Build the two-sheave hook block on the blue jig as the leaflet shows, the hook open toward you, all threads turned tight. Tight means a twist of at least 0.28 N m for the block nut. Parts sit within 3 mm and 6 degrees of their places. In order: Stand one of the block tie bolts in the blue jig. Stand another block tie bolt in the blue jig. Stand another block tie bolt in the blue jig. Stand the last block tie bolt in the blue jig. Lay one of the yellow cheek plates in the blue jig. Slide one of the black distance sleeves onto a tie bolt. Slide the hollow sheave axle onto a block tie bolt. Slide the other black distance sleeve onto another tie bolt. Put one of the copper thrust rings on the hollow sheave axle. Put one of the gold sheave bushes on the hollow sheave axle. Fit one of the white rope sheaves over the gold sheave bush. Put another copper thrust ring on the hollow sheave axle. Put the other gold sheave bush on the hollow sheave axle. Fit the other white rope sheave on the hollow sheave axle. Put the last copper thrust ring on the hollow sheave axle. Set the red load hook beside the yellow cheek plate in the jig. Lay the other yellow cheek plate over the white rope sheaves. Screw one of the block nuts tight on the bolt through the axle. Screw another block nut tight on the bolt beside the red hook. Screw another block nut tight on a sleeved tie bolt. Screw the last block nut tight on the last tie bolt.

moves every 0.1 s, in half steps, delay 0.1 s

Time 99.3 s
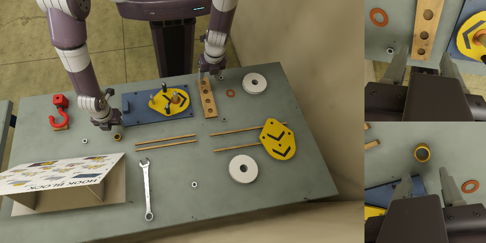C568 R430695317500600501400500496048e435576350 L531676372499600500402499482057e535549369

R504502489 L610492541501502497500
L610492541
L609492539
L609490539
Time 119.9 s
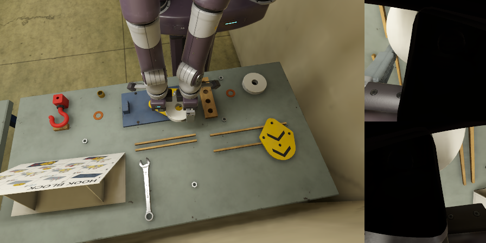C568 R478678333499600501503501400000e478552346 L506679336502600501496499600094e522558359

B498500500
B497500500
B495500500
B493500500
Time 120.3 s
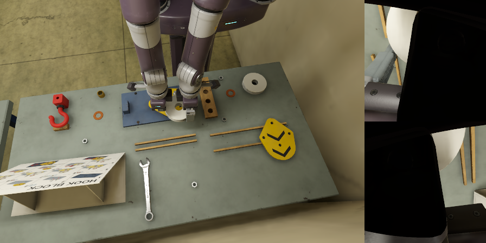C568 R478678334499600501503501400000e477552347 L506679336502600501496499600094e522558360

B492500500
B491500500
B490500500
B490500500
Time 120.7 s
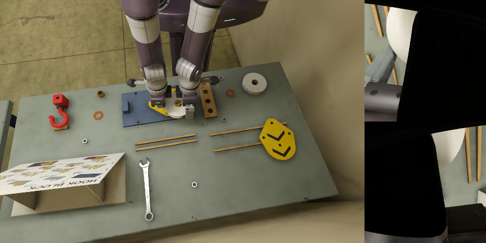C568 R477678338499600501503501400000e477552350 L506679340502600501496499600094e522558363

B490500500
B490500500
B490500500
B490500500
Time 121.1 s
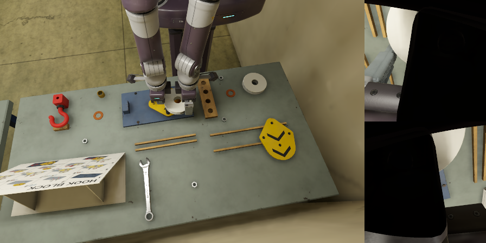C568 R476678342499600501503501400000e476552355 L505679345502600501496499600094e521558368

B491500500
B492500500
B493500500
B494500500
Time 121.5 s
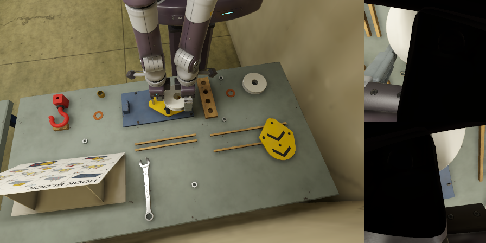C568 R476678346499600501503501400000e476552358 L504679348502600501496499600094e520558371

B496500500
hold
hold
B498500500
